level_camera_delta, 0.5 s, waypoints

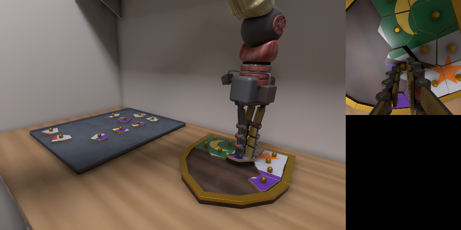R 179 209 404, -1 100 0, 86 1 51, 10. Base. Camera 265, 0 29 96, 100 -1 0

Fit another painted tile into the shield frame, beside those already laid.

R503504500500502498490 B500500500
